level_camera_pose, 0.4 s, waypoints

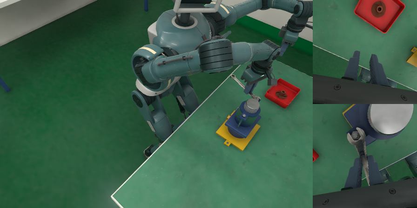R 397 721 630, 0 100 -1, -89 0 -46, 13. L 585 677 831, 0 100 0, -44 0 -90, 21. Base. Camera 912, 0 79 61, 100 0 0
R599680408500600499411500454013 L646669458500600500456500410021 B500500500

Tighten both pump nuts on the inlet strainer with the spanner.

R603680409501600499404500472000
